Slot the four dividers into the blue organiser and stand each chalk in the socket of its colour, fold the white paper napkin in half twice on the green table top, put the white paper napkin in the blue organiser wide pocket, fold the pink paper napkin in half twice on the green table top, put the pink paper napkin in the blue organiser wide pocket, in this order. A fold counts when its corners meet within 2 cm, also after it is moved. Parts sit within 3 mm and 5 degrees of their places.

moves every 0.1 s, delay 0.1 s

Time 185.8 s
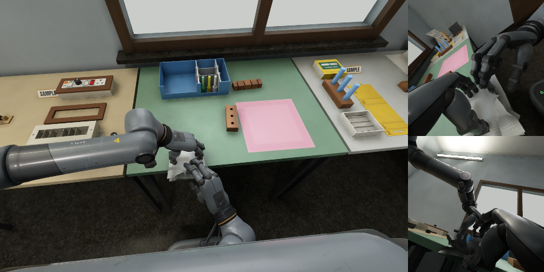C556 R491640307441542569493412548064t517506624i527587625m506587624r487540567e584609207 L487643322496600498404496472065t516494624i527412624m506413624r487460567e389573275

R490509503500502499500
R496512501500501499500 Lm500498501
R502512499
R508508496
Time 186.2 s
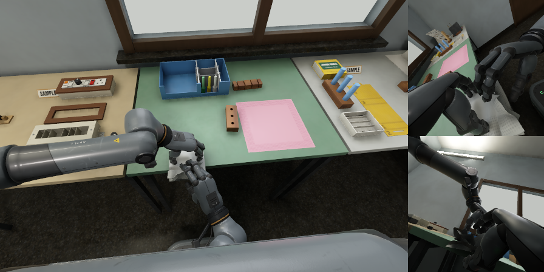C556 R489644308444543570493412548064t517506624i527587625m506587624r487540567e579612208 L487643322496600498404496472064t516494624i527413625m506413624r487460567e390573275

R511506494
R512505493
R512506493
R511509494
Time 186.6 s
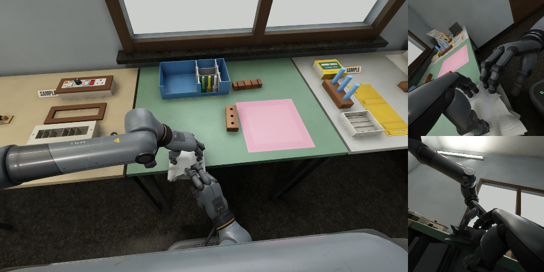C556 R493647305443543570493412548064t517506624i527587625m506587624r487540567e582610208 L487643322497600498404496472064t516494624i527413625m506413625r487460567e389573275

R509511496499500500500
R506512498497500500500
R504513499495500499500
R502514499494500499500
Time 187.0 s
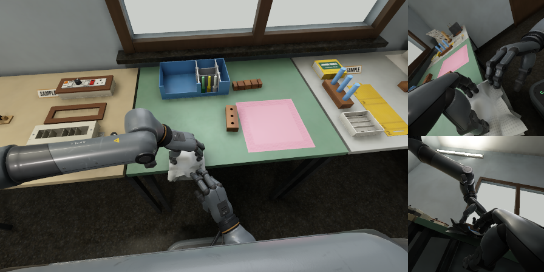C556 R497651303443545569493414550064t517506624i527587625m506587624r487540567e585609208 L487643322497600498404496472064t516494624i527413625m506413625r487460567e389573275

R501515500494500499500
R500514503
R500513505498500500500
R499512507
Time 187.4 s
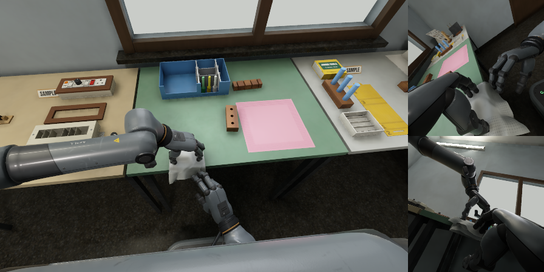C556 R497658304444550566492417556064t517506624i527587625m506587624r487540567e584610208 L487643322497600498404496472064t516494624i527413625m506413625r487460567e389573275

R500509505 Li500500499
R500504503
R500496497
R499487490501500500500
